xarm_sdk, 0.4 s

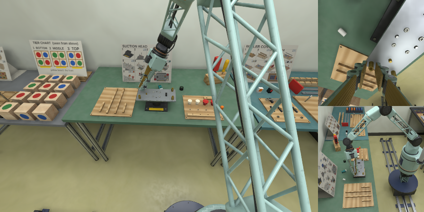R 777 365 118, -17 47 -87, -94 -35 0, 26. Camera 60 214 673, 69 3 -72, 5 -100 0
arm.set_servo_cartesian([777.1, 365.0, 118.2, 179.8, 29.9, -69.9])
arm.set_gripper_position(128)

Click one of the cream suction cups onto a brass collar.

arm.set_servo_cartesian([776.5, 357.1, 139.4, 180.0, 28.9, -69.8])
